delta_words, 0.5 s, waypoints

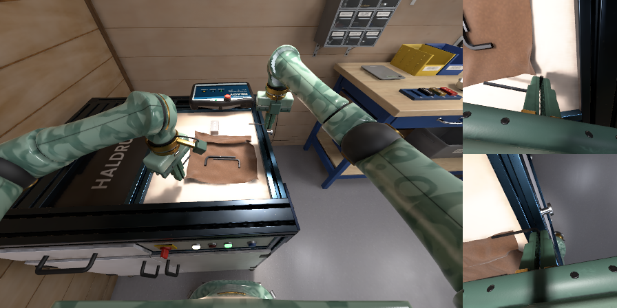R 138 364 465, -1 100 0, 100 1 -7, 4. L -152 379 252, 0 100 0, -38 0 -92, 4. Base. Head 0 49. Camera 1327, 0 75 66, 100 0 0

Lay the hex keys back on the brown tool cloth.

R right 0 tipaway 0 open 2 L right 38 down 2 away 31 cw 32 close 4 B500500500 E500500
